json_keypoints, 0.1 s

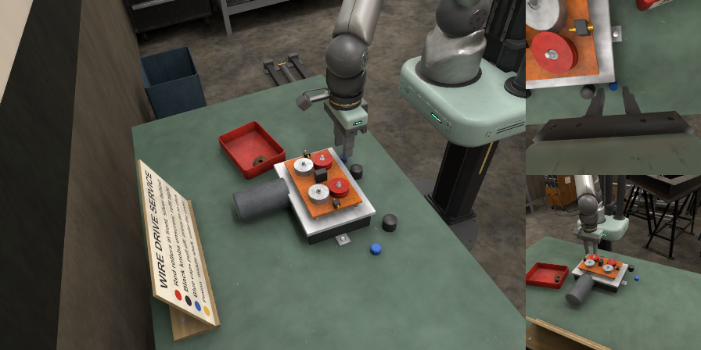R 425 170 46, 0 0 -100, 0 -100 0, 32. Camera 727 765 648, -13 -69 -71, -95 30 -12
{"arm": {"points": [425.5, 170.0, 166.1, 425.4, 196.5, 46.2, 425.3, 144.2, 46.0]}}

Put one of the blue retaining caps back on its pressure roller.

{"arm": {"points": [425.3, 170.0, 162.1, 425.5, 196.5, 42.2, 425.3, 144.2, 42.0]}}
